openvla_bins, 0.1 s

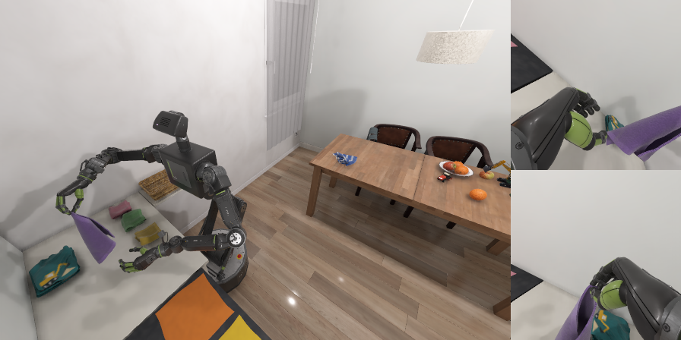R -793 179 834, 10 99 3, -54 8 -84, 0, tips 16 46 121, 21 60 125, 4 58 124, -12 55 122, -28 57 110. L -594 400 890, -96 -4 27, 24 -57 78, 41, tips 15 -19 124, 21 -75 125, 4 -75 125, -13 -75 122, -28 -77 109. Base. Camera 1774, -4 -81 -58

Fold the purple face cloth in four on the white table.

128 128 128 128 128 128 0 128 128 128 128 128 128 128 128 128 128 128 128 128 128 128 128 128 128 128 128 128 110 128 128 128 128 128 128 128 128 128 128 128 128 128 128 128 128 128 128
